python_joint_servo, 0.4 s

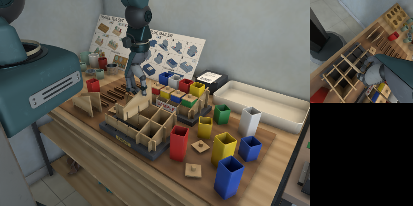R joints 14 37 128 15 -88, 389 -117 164, -17 -58 -80, 23 77 -60, 0, tips 19 52 119, 23 63 101, 3 66 107. Torso joints 748. Base. Camera -184 -377 498, 80 32 -51, 37 -93 0
arm.servo_j([0.248, 0.643, 2.229, 0.270, -1.532])
arm.gripper.move(0.000)
arm.move_thumb(0.019, 0.052, 0.119)
arm.move_index(0.023, 0.063, 0.101)
arm.move_middle(0.003, 0.066, 0.107)
torso.move(0.748)
base.move(0.000, 0.000, 0.000)

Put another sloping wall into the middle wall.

arm.servo_j([0.248, 0.715, 2.209, 0.216, -1.533])
arm.move_thumb(0.020, 0.061, 0.114)
arm.move_index(0.023, 0.061, 0.101)
arm.move_middle(0.003, 0.064, 0.106)
